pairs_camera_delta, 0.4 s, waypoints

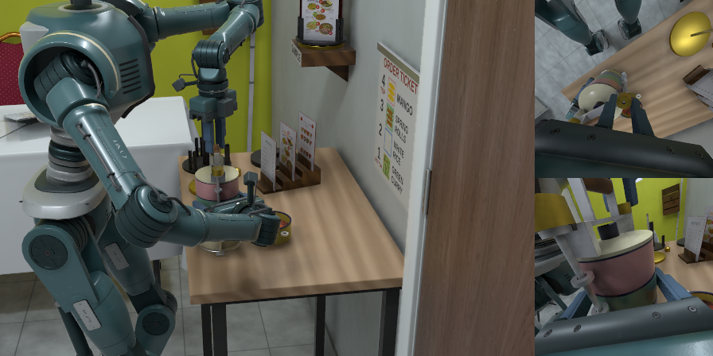R -111 52 1620, -50 -23 84, 87 -21 45, 95. L -118 -74 1626, 1 92 40, 60 -33 73, 25. Base. Camera 812, -1 -91 -41

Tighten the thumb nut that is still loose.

R: position x=-1 y=+1 z=+0 rotation rx=-0.7 ry=-0.5 rz=+0.0 grip=-5 | L: position x=+0 y=+0 z=+0 rotation rx=+0.8 ry=+48.4 rz=+21.4 grip=-8 | base forward=+1 left=+0 turn_left=+0.0
